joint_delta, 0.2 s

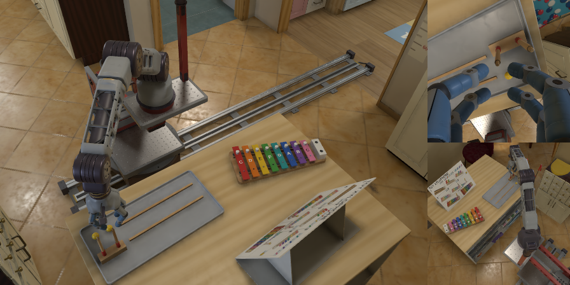R joints 39 45 62 0 73 71, 850 -442 167, 1 0 -100, -35 -94 0, 23, tips 18 -19 146, 18 19 146, -18 19 146, -18 -19 146. Torso joints 333. Base. Camera 1509 -539 1204, -54 39 -75, 56 83 2

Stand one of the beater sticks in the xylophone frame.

R499504512500484501498t500501500i500498500m500498500r500502500
